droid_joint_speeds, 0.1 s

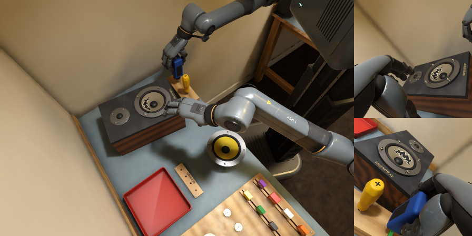R joints -6 32 -19 117 22 -61 9, 496 -230 186, 0 0 -100, 94 33 0, 36, tips 17 20 124, 26 72 125, 6 73 124, -14 65 121. L joints -1 29 -29 124 23 -50 5, 516 78 277, 27 -22 -94, -76 55 -35, 96, tips 17 13 122, 29 -106 123, 6 -107 125, -18 -107 121. Torso joints 861. Base. Camera 558 442 928, -2 -48 -87, -98 19 -9

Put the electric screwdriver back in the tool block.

[-0.01, 0.00, 0.00, 0.01, 0.00, 0.00, 0.00, 0.76, -0.010, -0.090, 0.010, 0.000, 0.062, 0.011, 0.000, 0.041, 0.011, 0.002, 0.011, 0.000, -0.01, 0.00, 0.00, 0.01, 0.00, 0.00, 0.00, 0.00, 0.000, 0.000, 0.000, 0.000, 0.000, 0.000, 0.000, 0.000, 0.000, 0.000, 0.000, 0.000, -0.001, 0.000, 0.000, 0.00]
